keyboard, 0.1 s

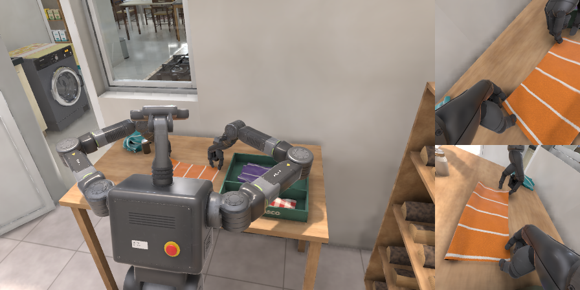R -59 819 1117, -4 98 -20, -75 10 66, 13, tips 15 28 124, 15 67 126, 7 44 74, -10 40 66, -21 39 59. L -312 817 1198, -2 96 -29, -62 -24 -75, 14, tips 15 -27 124, 15 -67 125, 7 -44 74, -10 -40 66, -21 -39 59. Base. Camera 1605, -3 53 85, 100 6 0

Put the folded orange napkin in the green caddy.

R> d1 r1 w2 L> d1 r1 w2 x1
